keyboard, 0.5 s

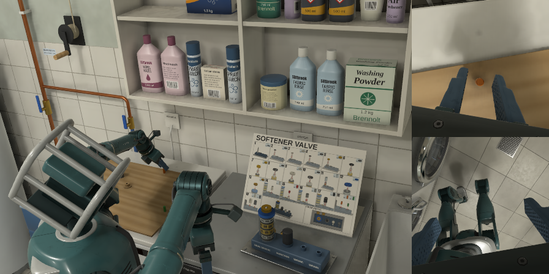R -71 747 844, 0 100 0, 20 0 -98, 110. L -279 1048 1822, 39 87 31, 63 0 -78, 33. Base. Camera 1092, -4 45 89, 100 9 0

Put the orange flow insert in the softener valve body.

L> f4 x26
